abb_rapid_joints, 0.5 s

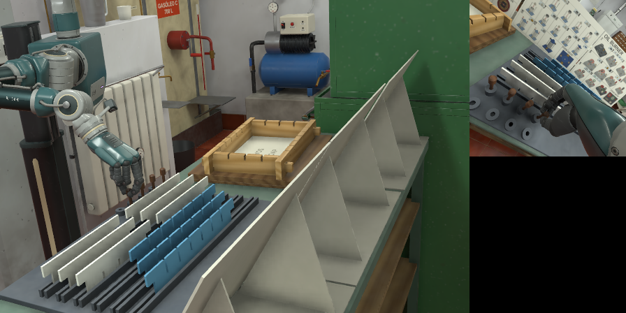R joints 77 118 -86 118 75 -47 29, 340 -520 81, 0 1 -100, 93 -36 0, 5, tips 15 36 124, 24 55 125, 6 57 125, -10 40 62, -21 40 56. Torso joints 656. Base. Camera 719 -1637 551, -11 94 -34, 99 9 -7
MoveAbsJ [77.3,118.3,-86.2,118.3,74.8,-46.8,29.0], vmax, fine, tool0;
g_MoveTo 5.2;
Set_thumb [15.1,35.5,123.8];
Set_index [23.8,54.5,125.5];
Set_middle [6.3,57.0,125.1];
Set_ring [-9.9,40.0,61.9];
Set_little [-20.9,39.8,56.2];
Set_torso [655.8];
Set_base [0.0,0.0,0.0];

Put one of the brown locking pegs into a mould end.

MoveAbsJ [77.4,118.7,-82.1,118.5,77.7,-50.3,27.5], vmax, fine, tool0;
g_MoveTo 0.0;
Set_thumb [16.6,48.7,119.5];
Set_index [22.3,48.3,123.3];
Set_middle [6.0,50.9,122.3];
Set_ring [-9.8,41.0,57.6];
Set_little [-21.1,40.0,52.6];
